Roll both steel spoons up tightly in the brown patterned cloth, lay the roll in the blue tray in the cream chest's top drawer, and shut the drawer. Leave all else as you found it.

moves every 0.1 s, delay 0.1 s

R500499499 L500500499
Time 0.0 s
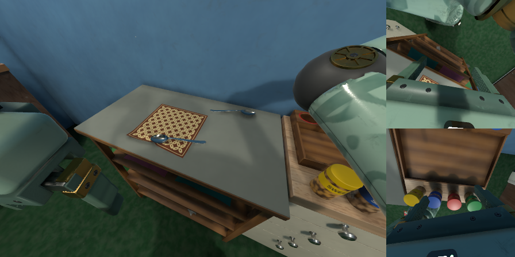C544 R621554284501600499600499496110e553522292 L464548260501600500400501505110e399516282

B496499496
B486498486
B472497473
B459496461
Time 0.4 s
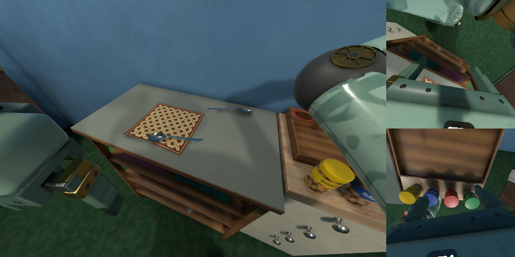C545 R621554284501600499600499496110e552522293 L464549260501600500400501505110e398516281

B449495452
B443495447
B440495444
B441495444
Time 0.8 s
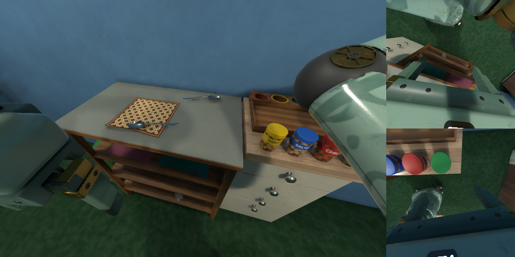C545 R621554284501600499600499496110e550522296 L464549260501600500400501505110e396516283

B447495449
R499500501 B455495457
L499500501 B466496468
B479497480
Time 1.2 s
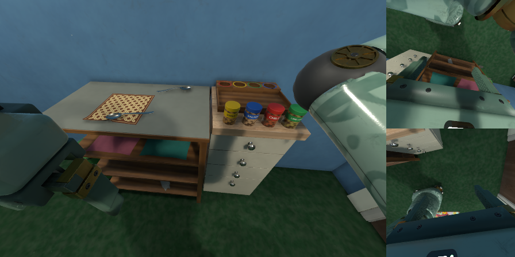C544 R621554285500600500600500496110e551522295 L464549260501600501400501505110e397516283

hold
hold
hold
hold
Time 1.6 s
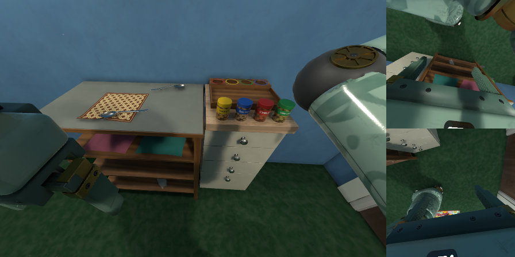C545 R621554284501600499600499496110e553522291 L464549260501600500400501505110e399516281

hold
hold
hold
hold
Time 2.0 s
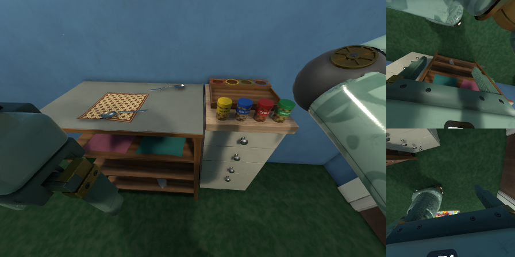C544 R621554285501600499600499496110e553522291 L464549260501600500400501505110e399516282

hold
R500497499 L500497499
R500491498e501495497 L500492498e498491495
R500484498501500500500e501490494 L500485498501500500500e497483490
R500479497e501484492 L500479497e495478487
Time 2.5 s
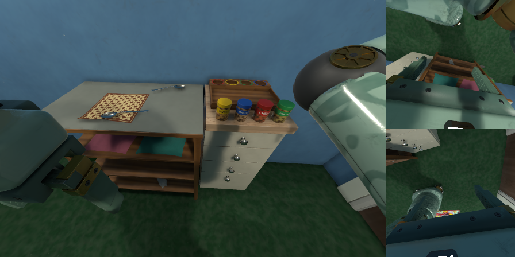C545 R621554285501600499600499496110e553523292 L464548261501600500400501505110e399517282

R500476498e501481491 L500476498e496475486
R500472500e501477490 L500472499e496473485
R500472499e501477490 L500473498e496473486
R500476498e501480491 L500476498e496476487
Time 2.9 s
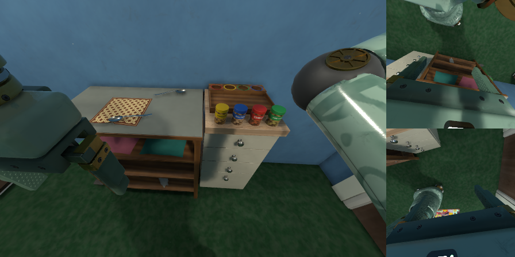C544 R621552291501600500600499496110e554525294 L465547266501600501400501505110e397516282

R501479500e501482492 L500479500e497478488
R501481501e501483492 L500481501e497480490
R500479500e500482492 L500479500e497478489
R500480499e500482492 L500480499e498478489
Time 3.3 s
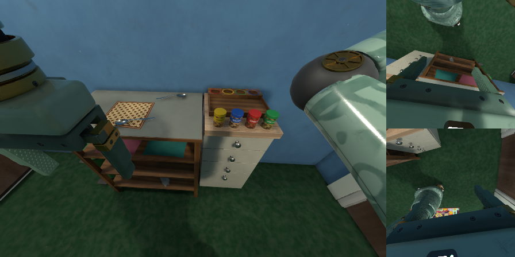C544 R621553296500600500600500496110e555526295 L465548271501600501400500505110e396515282

R500481499e500484493 L500481499e498480490
R500483500e501485494 L501483500e498482492
R500484500e500486494 L501484500e498484493
R500484500e501486494 L500484500e498483493
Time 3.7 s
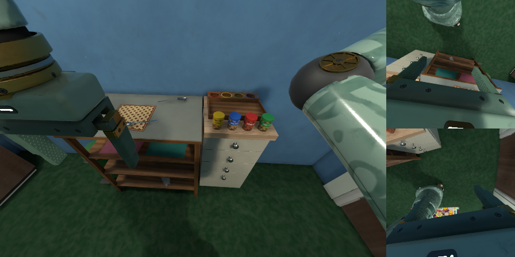C544 R622553300500600500600500496110e555526296 L465547276500600501400500505110e396514282

R500482499e501484493 L500481500e498481491
R500483500e501486494 L500483500500500499500e498481492
R500485501e501488494 L500485500e498482492
R500489501e501490495 L500489501e498484494
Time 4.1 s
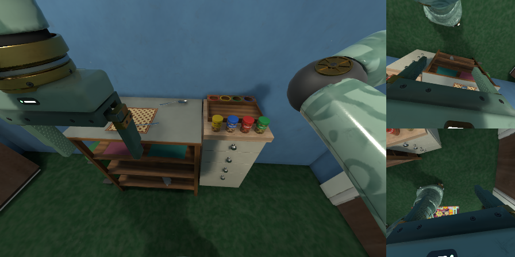C544 R622554305500600500600500496110e556528298 L465549280501600501400501505110e395515282

R500495500500500500500 L500494500500500500500e499491496
L500499500
R500500501
L500498500500500500500
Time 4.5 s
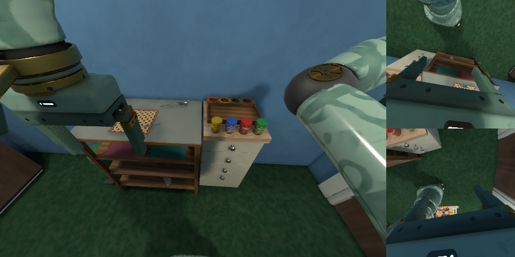C544 R622556306500600500600500496110e556530298 L465551282501600501400501505110e395514282

hold
R500499498499500499496 L500499499500499500491
R501506494487498492500 L503510507500489500500
R502513488471496481496 L508525516500474500483
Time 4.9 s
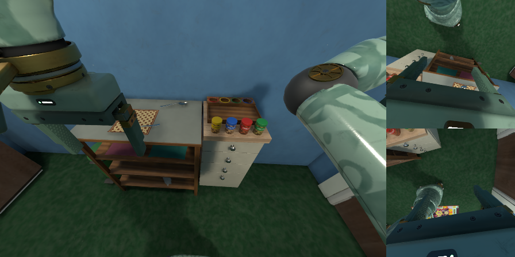C544 R622556306502600497600497496106e556530299 L465551283501600501400501502101e395514282

R502514486461495475500 L510534522500466500500
R500511486456495474496 L511535524500463500491
R498505488455495475500 L512534522500463500500
R496501492455494476496 L512534522500463500490
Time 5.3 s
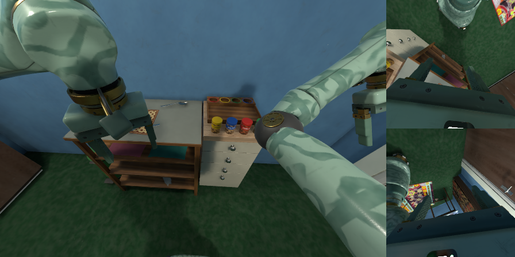C544 R622562300538574445592465516098e550553297 L470565292501600500412501453082e398522288

R493498498455494477500e495553480 L511535523500463500500
R490495504454495478496e504555475 L511535523501463501491
R486495509453495478500e508553473 L511535522501463501500
R483496514452495478496e512552469 L512535523501463500491
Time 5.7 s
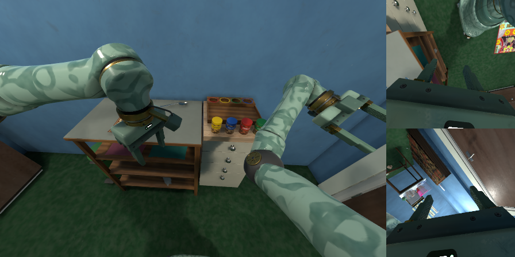C544 R619562300560508421574458553090e548577289 L475581302500600500449500414063e403532293

R480497521452496479500e512546467 L511535523501463500500
R477500526451497479496 L511535523500463500491
R474505531451497480500 L511535522500463500500e513532505
R472510535451497480496 L511535522501463500500e514532503
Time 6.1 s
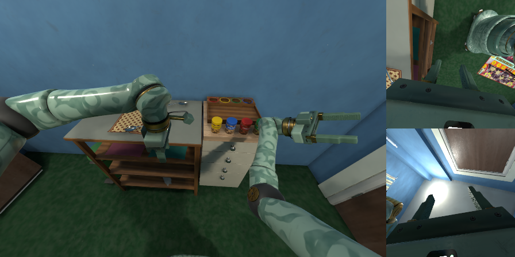C544 R609562310557437447559486580082e552597275 L479597311500600499503499400045e408544297

R469516539451498480500 L508524516501474500500
R468523540451498480496 L503509506501489500500
R468531540451499480500
R467538539451499479496 L500499500
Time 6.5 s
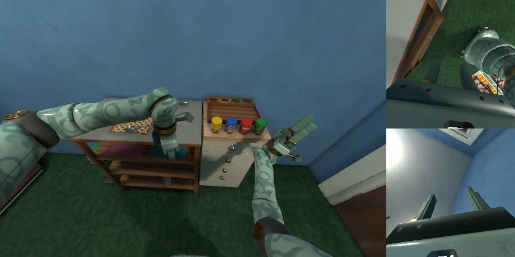C544 R595571327533406511557529577074e555611257 L482606317500600499533500406045e412553298

R467545537452500479500
R469551534452501479496e504512457
R470557530452501478500e507509459
R472561524452501477496
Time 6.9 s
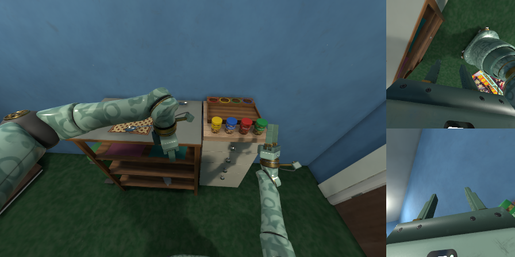C544 R580593343505432573570555546066e557618237 L482605317500600500533500406045e412553298

R476561517456502478500
R480558511460502478500
R482554506463502479496
R485554501464502478500e580484508
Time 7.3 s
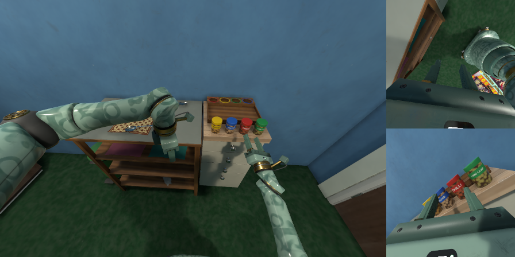C544 R568620349492491599588546511058e569620224 L482605317500600500533500405045e412553298

R486557496463501476496e568479525
R487563490460500473500
R489559487462499473500
R494539496475499482500
